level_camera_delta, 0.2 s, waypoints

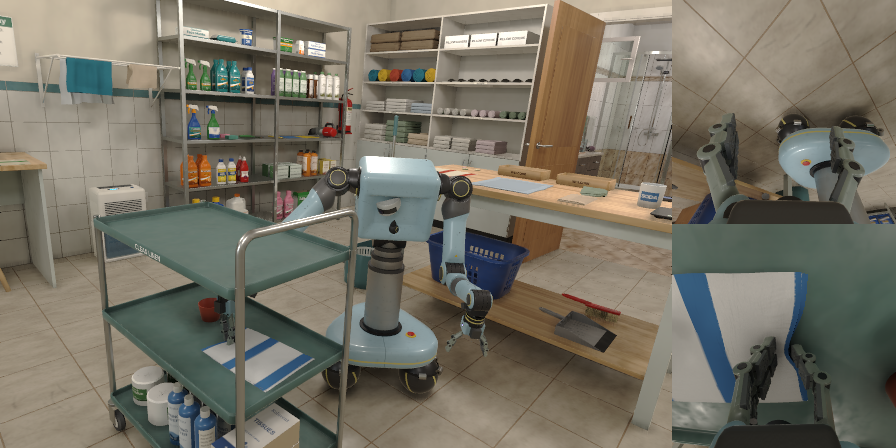R -298 744 1228, 3 100 -9, -78 8 62, 21. L 507 813 1342, 0 97 23, -100 0 0, 104. Camera 1233, 2 27 96, 100 -6 0

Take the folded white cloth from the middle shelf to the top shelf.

R502504500500500500490 L500500500
